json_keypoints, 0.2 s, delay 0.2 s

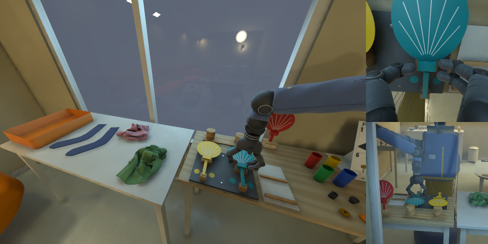R 664 -112 59, 0 0 -100, 3 -100 0, 47, tips 0 -35 158, 15 34 160, -15 34 160. Camera 141 26 579, 81 30 -50, 34 -94 0
{"arm": {"points": [664.4, -112.7, 178.7, 662.8, -79.1, 58.8, 665.0, -145.8, 58.6], "thumb": [0.0, -35.3, 158.2], "index": [15.2, 33.9, 160.3], "middle": [-15.2, 34.0, 160.1]}}

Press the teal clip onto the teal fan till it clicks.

{"arm": {"points": [655.3, -113.7, 219.8, 657.5, -76.4, 99.9, 659.4, -150.8, 99.9], "thumb": [0.0, -39.3, 166.2], "index": [15.2, 40.4, 171.3], "middle": [-15.2, 40.5, 171.1]}}
